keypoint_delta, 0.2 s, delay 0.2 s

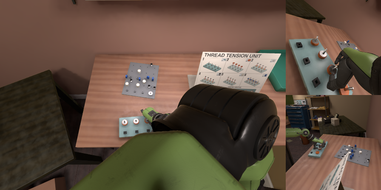R 28 749 232, 0 100 0, -57 0 82, 23, tips 16 20 107, 16 73 107, 6 43 72, -10 40 65. Base. Head -40 62. Camera 785, 0 88 47, 100 0 0

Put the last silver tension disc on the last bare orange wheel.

R499486501504499497499499504t500501500i500500500m500500501r500500500 B500500500 E500500
